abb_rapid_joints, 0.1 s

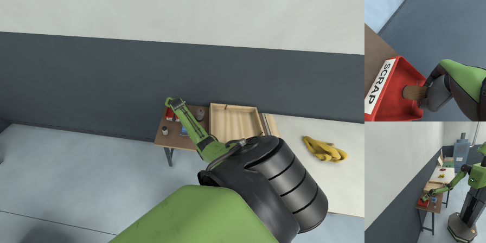R joints 21 14 75 -47 -36, 641 -339 928, 25 -58 -78, 92 40 0, 16, tips 15 24 124, 15 65 126, 7 44 63, -11 42 56. Torso joints 837. Head -34 54. Camera 110 -41 1582, 48 -33 -81, -57 -82 0
MoveAbsJ [21.3,14.4,75.2,-46.9,-36.2], vmax, fine, tool0;
g_MoveTo 16.1;
Set_thumb [15.4,23.5,124.1];
Set_index [15.5,64.9,125.7];
Set_middle [6.6,44.3,63.4];
Set_ring [-10.7,42.4,56.1];
Set_torso [837.0];
Set_head [-34.4,54.4];

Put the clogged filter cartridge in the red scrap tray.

MoveAbsJ [21.2,14.0,72.4,-43.8,-36.5], vmax, fine, tool0;
g_MoveTo 0.5;
Set_thumb [16.1,38.4,120.5];
Set_index [17.8,48.4,120.7];
Set_ring [-10.7,42.4,56.0];
